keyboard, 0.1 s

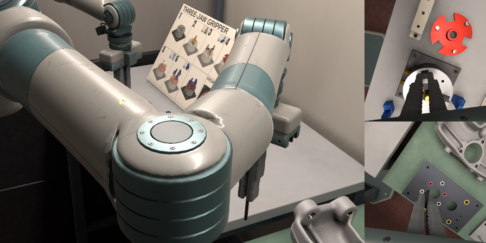R 118 497 673, 0 100 0, 80 0 -59, 4. L -164 646 1310, 1 100 0, 58 -1 82, 11. Base. Camera 735, 1 48 88, 100 -1 0

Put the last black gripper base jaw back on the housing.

R> x4 L> d1 f2 x11
